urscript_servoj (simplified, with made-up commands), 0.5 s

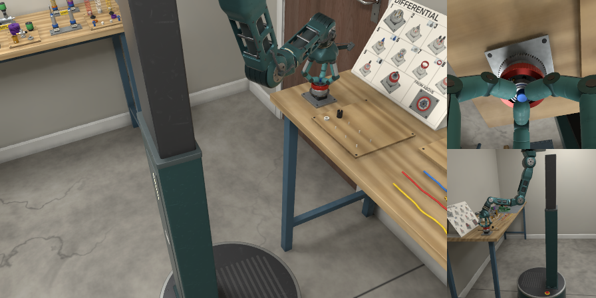R joints -27 13 89 15 -64 157, 457 225 56, 1 1 -100, -66 -75 -2, 12, tips 0 -15 133, 11 7 132, -12 7 132. Torso joints 825. Base. Camera -255 -895 830, 23 75 -63, 94 -35 -6
servoj([-0.4778, 0.2185, 1.5531, 0.2683, -1.1097, 2.7316])
rq_move(235)
set_thumb([0.000, -0.015, 0.133])
set_index([0.011, 0.007, 0.132])
set_middle([-0.012, 0.007, 0.132])
set_torso([0.825])
set_base([0.000, 0.000, 0.0000])

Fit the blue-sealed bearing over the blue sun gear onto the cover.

servoj([-0.4788, 0.2233, 1.6387, 0.2540, -1.2109, 2.7609])
rq_move(221)
set_thumb([0.000, -0.018, 0.137])
set_index([0.016, 0.009, 0.137])
set_middle([-0.016, 0.009, 0.137])
set_base([0.000, 0.000, -0.0002])
